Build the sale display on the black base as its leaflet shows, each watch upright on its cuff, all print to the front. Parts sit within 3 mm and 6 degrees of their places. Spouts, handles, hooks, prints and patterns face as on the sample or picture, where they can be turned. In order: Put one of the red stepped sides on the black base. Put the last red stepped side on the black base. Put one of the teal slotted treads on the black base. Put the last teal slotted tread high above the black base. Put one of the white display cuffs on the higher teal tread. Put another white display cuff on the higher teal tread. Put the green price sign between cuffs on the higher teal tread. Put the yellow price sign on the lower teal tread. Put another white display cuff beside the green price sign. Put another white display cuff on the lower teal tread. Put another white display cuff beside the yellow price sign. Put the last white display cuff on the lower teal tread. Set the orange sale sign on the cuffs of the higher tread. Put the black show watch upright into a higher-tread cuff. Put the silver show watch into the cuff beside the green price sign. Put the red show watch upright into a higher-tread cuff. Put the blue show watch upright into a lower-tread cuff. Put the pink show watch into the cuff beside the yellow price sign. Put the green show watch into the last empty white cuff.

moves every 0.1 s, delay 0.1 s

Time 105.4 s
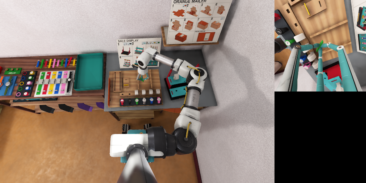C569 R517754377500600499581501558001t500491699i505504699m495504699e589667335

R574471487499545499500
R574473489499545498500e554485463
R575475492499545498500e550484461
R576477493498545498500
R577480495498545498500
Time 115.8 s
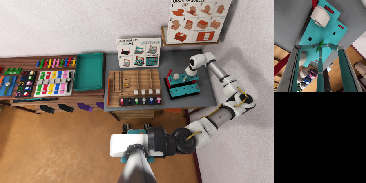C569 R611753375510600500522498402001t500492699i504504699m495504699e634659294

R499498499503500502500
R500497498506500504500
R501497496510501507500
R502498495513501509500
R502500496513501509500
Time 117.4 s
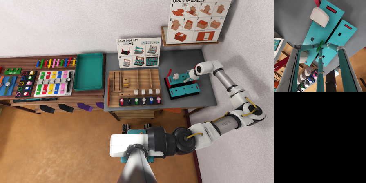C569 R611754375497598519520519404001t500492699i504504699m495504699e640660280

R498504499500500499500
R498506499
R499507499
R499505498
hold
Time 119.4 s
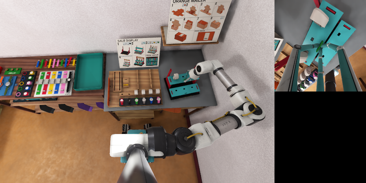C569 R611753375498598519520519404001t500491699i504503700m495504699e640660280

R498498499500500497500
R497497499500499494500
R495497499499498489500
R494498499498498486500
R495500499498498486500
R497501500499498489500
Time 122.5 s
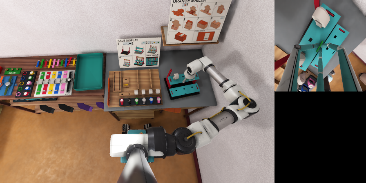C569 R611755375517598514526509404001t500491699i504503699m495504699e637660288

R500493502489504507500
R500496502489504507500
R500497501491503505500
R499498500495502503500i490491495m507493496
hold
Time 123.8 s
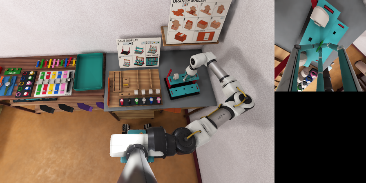C569 R611754375508600500519498402000t500491699i504503699m495503699e635661293

R499502497505501500500
R499503498
R499504499
R499506499
R499506499
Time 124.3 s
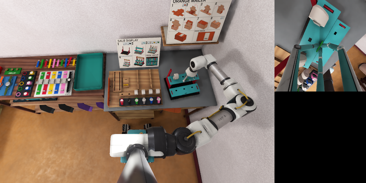C569 R611756375508600504518503402000t500491699i504503699m495503699e636661291

R499504499
hold
hold
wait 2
Rt500505498i495496498m503496498
Rt500499500i500500501m500500501
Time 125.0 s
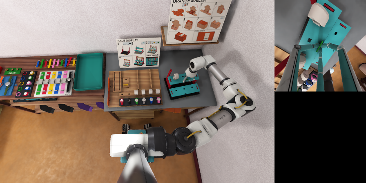C569 R611757375508600504519503402001t500491699i504503699m495503699e635662291

Ri501500500m499500500
Rt500499500i501500500m499501500
Rt500498500i502501499m498501499
Rt500498500i503501500m497501500
Rt500496500i506503500m495502500
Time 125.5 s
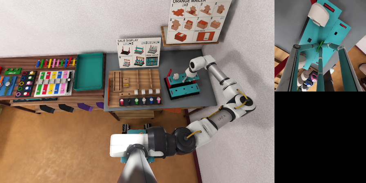C569 R611757375508600504519503402006t500488699i506505699m493505699e635662291

Rt500498500m495502500
hold
hold
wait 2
R498494498
R497488498
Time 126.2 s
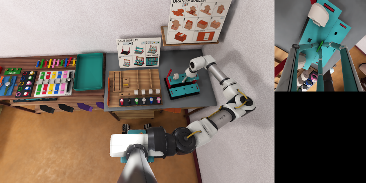C569 R611757375508600504519503402015t500486699i512508699m488507699e635662291

R497483498500499500500
R496481498500498500500t500497500i503501500m497501500
R493480496499494500500
R487480493499489500500e501492499
R477477490498481499500
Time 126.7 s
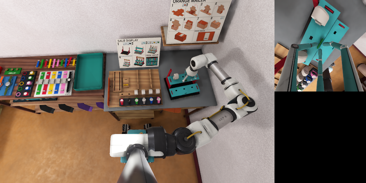C569 R608750374508600504525502403021t500483700i515508699m485508699e636660290

R467475488497473499500
R455475488497466499500
R446476488496462500500
R439479489496460500500
R434483491496459500500
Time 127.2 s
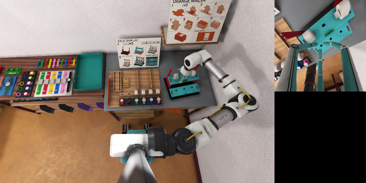C569 R590740370507600504567498426021t500483700i515509699m485508699e634657294

R430489492497459500500e482496530
R428494494497459500500e477498534
R426498496497459500500e471500539
R424502498497459500500
R423508500497459501500
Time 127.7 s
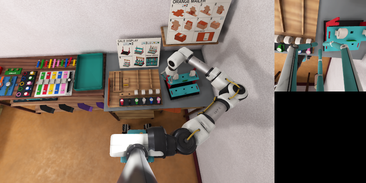C569 R562738368506600503596495473021t500483700i515509699m485508699e626657306

R423510501497459501500
R424514503498459501500
R424517503498459501500
R425521505498459501500e447511536
R426523506498459501500
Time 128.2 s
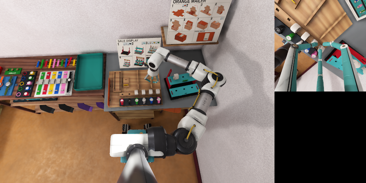C569 R527745369504600501592496540021t500483700i515509699m485508699e602661328

R428525507499458501500
R429527507499458501500
R432529508499459501500
R434531508499459501500
R438532509500459502500
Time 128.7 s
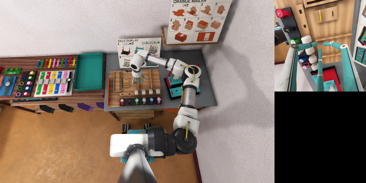C569 R497757373503600500551499586021t500483700i515509699m485508699e576668339

R442532509500460502500
R451529508500465502500
R460526506500470501500
R472521504500478501500
R481516503501484501500
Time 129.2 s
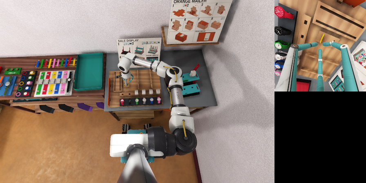C569 R479769376501600499506501600021t500483700i515509699m485508699e558674341

R490513501
R495511500
hold
hold
R499500499500500500500
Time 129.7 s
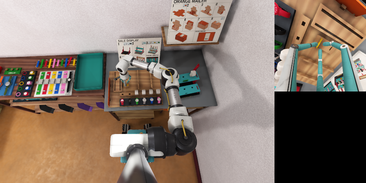C569 R475774377500600500496500600021t500483700i515509699m485508699e553678341

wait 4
R500502498
R500507498
R500513498
R500517498
R499516498
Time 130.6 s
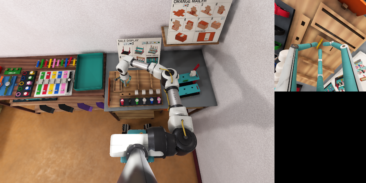C569 R475777377500600500496500600021t500483700i515509699m485508699e552679340

R499512499
R499506499
R499503499
hold
Rt500503500i498499500m502499500
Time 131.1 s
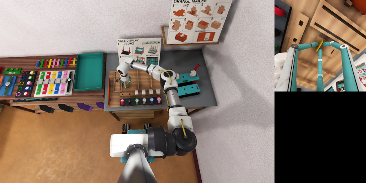C569 R475782377500600500496500600021t500483700i515509699m485508699e552682339

Rt500505500i496498500m504498500
Rt500505500i496498500
Rt500505500i496497500m504498500
Rt500505500i496497500m504498500
Rt500505500i496497500
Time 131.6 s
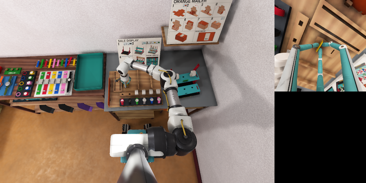C569 R475782377500600500496500600011t500489700i511506699m489506699e551682339

Rt500501500i495497500m504498500
Ri500500499m504497500
Rt500500499m504497500
Rm504497500
Rt500504498i496498499m503498498
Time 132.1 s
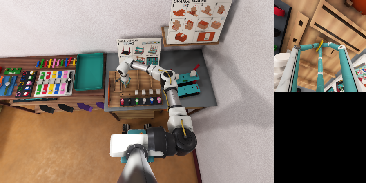C569 R475782377500600500496500600005t500490700i508505699m493504700e551682339

Rt500509497i491494497m507495496
Rt500510497i489493496m509494495
Ri492494497m509493496
hold
hold
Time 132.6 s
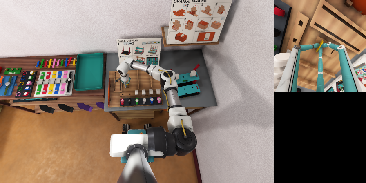C569 R475782377500600500496500600001t500491699i505504699m495504699e551682339

R499493499m508493496
R500487499
R500482499
R502481498500501500500
R507481498500505500500
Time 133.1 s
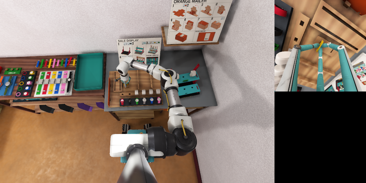C569 R475778377500600500496500600001t500491699i505504699m495504699e553679340

R516481496500511500500m507492496
R528479493500520500500
R540475489500527500500
R552473486499535500500
R562474482499540500500
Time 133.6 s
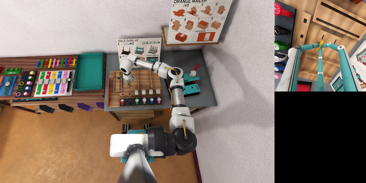C569 R484770375500600500516500599001t500491699i505504699m495503699e564675340

R568476479499544499500i493493496m507492496
R571479477499546499500
R573483477499547499500
R574487477499547499500
R575490477499546499500i494494497
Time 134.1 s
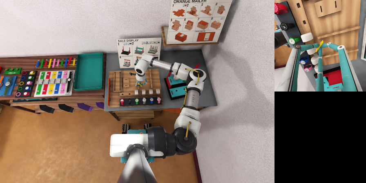C569 R516760366500600500577500564001t500491699i505503698m495503699e599669330

R575493478499546499500e564491456
R576497479499546499500e560492452
R577499480499547499500e556492448
R578502481498547499500
R578503482499546499500
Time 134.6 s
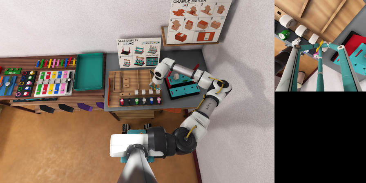C569 R549759357500600499600500500001t500491699i505503698m495503699e624665309

R578505485499546499500
R578506486499546498500
R579508489499546498500
R578509492499546498500i495493497m507492496
R577510495500544498500
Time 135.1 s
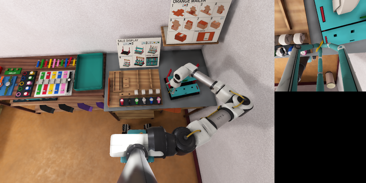C569 R583762351500600497577499436001t500491699i505503698m495503699e638664286

R572510497500542498500
R563509499500537498500
R552508500500531499500
R537507501500522499500
R525507501500515499500
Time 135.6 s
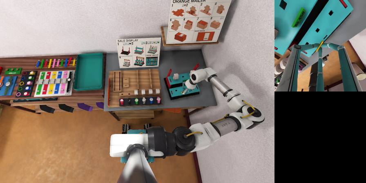C569 R611766351500600497530497405001t500491699i505503698m495503699e642663275

R513507500
R505508500
R500506500501501499500e500499501
Re500498501
hold
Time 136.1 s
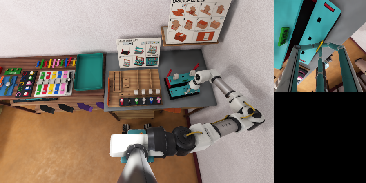C569 R616770351500600497520497402001t500491699i505503698m495503699e642663275

R498498498500500500500
hold
R499498499
Rt499509497i496493498m506492497
hold
hold
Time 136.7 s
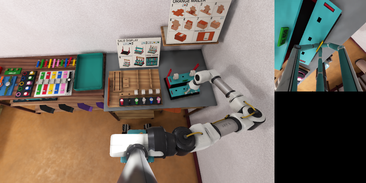C569 R616770351500600497520497402001t500491699i506503698m495503699e642662275

R498500498502499501500
R498500498505499501500
R498501497506499501500
R499502497506499500500
R499503498
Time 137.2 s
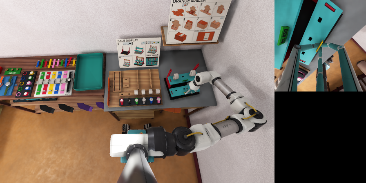C569 R615770351499600501521501402001t500491699i506503699m495503699e642662273

R499505499502500500500
R499506499
R499507499
hold
R498502499
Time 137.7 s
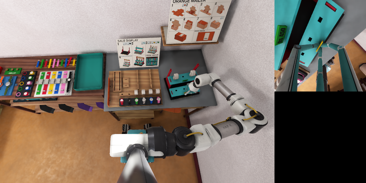C569 R616773351499600504521505402001t500491699i506503699m495503699e643662272

hold
hold
hold
Rt500504499i498497499m503496499
Rt500499500i500500501m500500501
Ri501500500m499500500
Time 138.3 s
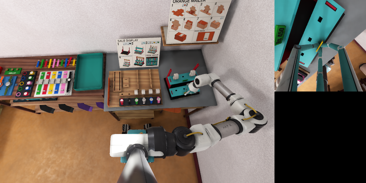C569 R615773351499600505521505402002t500490700i506503699m495503699e643662272

Rt500499500i502501500m498501500
Rt500498499i502501499m498501499
Rt500497500i503501500m497501500
Rt500496500i504501500m496501500
Rt500499500i503501500m495502500
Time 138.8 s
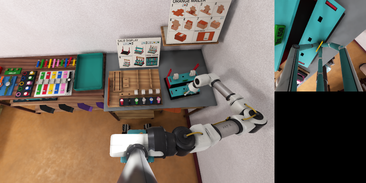C569 R615774351499600504521505402010t500486699i510505699m492505699e643662272

Ri502502500
hold
Ri501501501
Rm499501501
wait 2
R499493499
R499488498
R499482498
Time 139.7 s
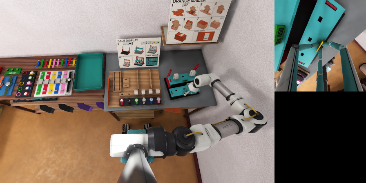C569 R615774351499600504521505402016t500486699i512507700m487507700e643662272

R497481498500499500500t500497500i503502500m498501500
R490481498500496500500t500491500i507504500m493504500
R480482498500492499500t500486501i512507500m489507500
R467482497500487499500t500485500i513508500m487508500
R455481497500481499500
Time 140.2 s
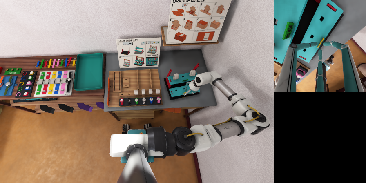C569 R612766351499600505527505404037t500474700i522512700m479513700e643661270

R442481497499474499500
R432482498499469499500
R426485499499465498500e487503538
R423488499499463498500e483504544
R421492500499461499500e478506549
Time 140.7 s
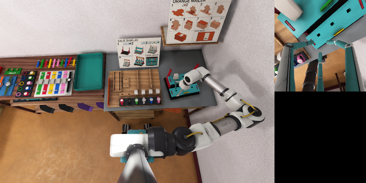C569 R585759350500600504564503423053t500467699i528517700m472517700e639662284

R420495500499460499500e473508552
R420497502499460499500e469507554
R420499502499460499500
R421502503499461499500
R421503503499461500500
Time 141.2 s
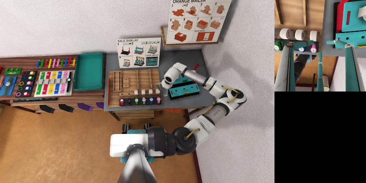C569 R555758351500600502594501467053t500467699i528517700m472517700e628665304

R421504504499462500500
R422504505499463500500
R424505504500465500500e442508542
R428504504500467500500e444505536
R437503503500472500500e450505528
